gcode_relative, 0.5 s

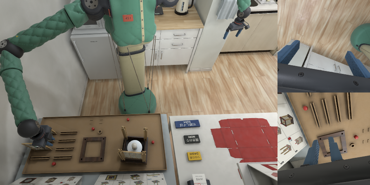R 690 -650 266, 0 0 -100, -97 25 0, 24. L 149 847 317, 0 0 -100, 0 -100 0, 110. Base. Camera 1086 -187 1146, -56 11 -82, 24 97 -3

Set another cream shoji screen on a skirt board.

T1 G91 G1 X-47.6 Y-129.9 Z-14.4 A-0.1 B0.5 C0.9 S23.8
T2 G91 G1 X-0.1 Y-0.6 Z0.5
